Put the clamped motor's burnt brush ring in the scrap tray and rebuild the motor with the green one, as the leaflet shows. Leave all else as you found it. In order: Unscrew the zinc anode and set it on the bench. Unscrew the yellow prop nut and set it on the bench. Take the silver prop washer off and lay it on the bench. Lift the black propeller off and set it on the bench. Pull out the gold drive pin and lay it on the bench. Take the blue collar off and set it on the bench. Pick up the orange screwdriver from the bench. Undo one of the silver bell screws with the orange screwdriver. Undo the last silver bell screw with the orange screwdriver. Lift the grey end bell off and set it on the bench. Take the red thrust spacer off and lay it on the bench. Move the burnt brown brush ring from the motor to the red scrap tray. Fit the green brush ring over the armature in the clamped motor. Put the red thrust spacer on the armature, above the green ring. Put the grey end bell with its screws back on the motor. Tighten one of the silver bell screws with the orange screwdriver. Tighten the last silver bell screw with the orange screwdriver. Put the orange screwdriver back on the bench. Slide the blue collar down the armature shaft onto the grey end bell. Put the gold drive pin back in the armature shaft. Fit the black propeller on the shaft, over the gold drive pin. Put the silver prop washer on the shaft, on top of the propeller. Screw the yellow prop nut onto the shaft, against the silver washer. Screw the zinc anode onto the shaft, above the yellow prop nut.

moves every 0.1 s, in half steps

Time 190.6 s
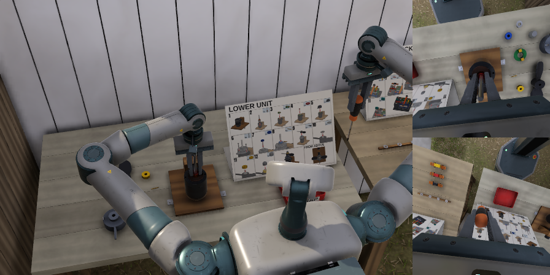C544 R617772565499600500405499469029e677739514 L479823541500600501402500483020e411754490

hold
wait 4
L498500497
hold
hold
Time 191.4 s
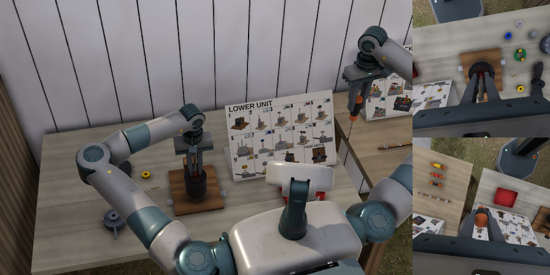C544 R617772565499600500405499469029e677739514 L479823541500600501401500483020e411754490

L498476497
L498452497
L498426497
L498414497
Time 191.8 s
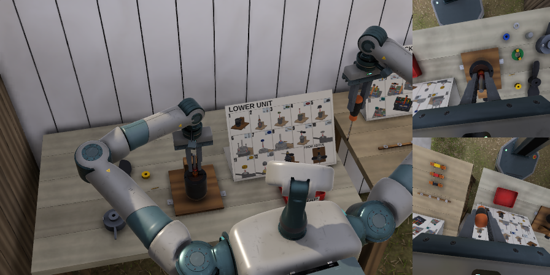C544 R617772565499600500405499469029e677739514 L479815541500600501402500483020e411751489

L501408497
L499406498e512450497
L499408498e515448498
L494410502
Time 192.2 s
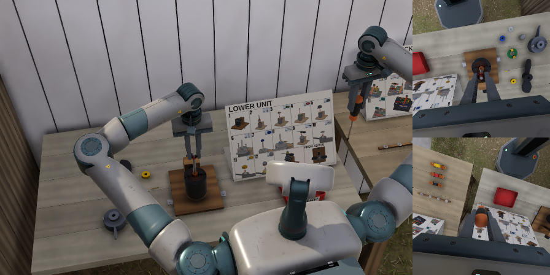C544 R617772565499600500405499469029e677738514 L479802541500600501401500483020e412743488

L474428522
L449452547
L427486571
L414516581
